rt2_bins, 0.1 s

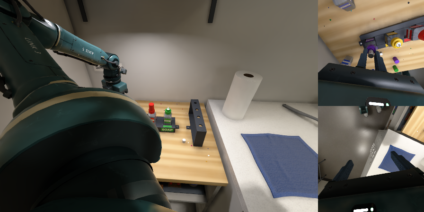R 401 -111 1239, 0 0 -100, 0 100 0, 110. L 171 633 1017, 0 1 -100, 44 -90 -1, 21. Base. Head 60 38. Camera 73 75 1418, 40 68 -61, 87 -50 0

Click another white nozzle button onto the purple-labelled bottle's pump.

0 128 128 128 128 128 128 0 128 128 128 128 128 128 192 128 128 128 128 128
